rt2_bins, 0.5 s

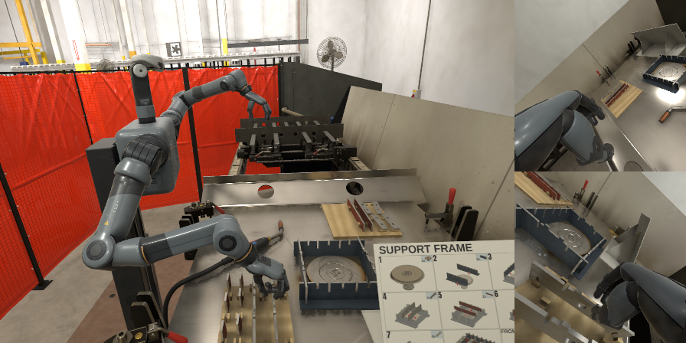R 398 -497 124, -1 -1 -100, 98 -17 -1, 13, tips 17 32 123, 25 61 124, 6 61 124, -13 40 67. L 515 240 486, 0 -1 -100, -92 39 0, 45, tips 17 -16 123, 26 -78 125, 6 -77 125, -15 -78 121. Base. Camera 281 -1129 714, 14 93 -34, 98 -17 -5

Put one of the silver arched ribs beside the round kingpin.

0 133 135 104 130 128 130 220 128 128 128 128 128 128 128 128 128 128 128 128 128 128 128 128 128 128 136 128 128 128 128 128 128 128 128 128 128 128 128 128 128 128
